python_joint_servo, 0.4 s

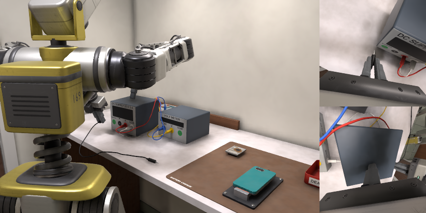R joints 99 24 -103 69 -62 86 -31, 500 -102 154, -22 20 -95, -93 26 27, 0. L joints 95 25 -113 120 -125 65 88, 408 24 67, 42 -17 -89, -34 -94 2, 11. Torso joints 382. Base. Camera -692 -365 435, 96 11 -26, 11 -99 0
right.servo_j([1.727, 0.426, -1.792, 1.211, -1.078, 1.505, -0.541])
right.gripper.move(0.000)
left.servo_j([1.664, 0.428, -1.972, 2.093, -2.182, 1.126, 1.528])
left.gripper.move(0.011)
torso.move(0.382)
base.move(0.000, 0.000, 0.000)

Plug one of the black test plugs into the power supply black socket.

right.servo_j([1.698, 0.419, -1.803, 1.207, -1.082, 1.485, -0.546])
left.servo_j([1.621, 0.299, -1.986, 2.074, -2.294, 1.086, 1.486])
left.gripper.move(0.000)
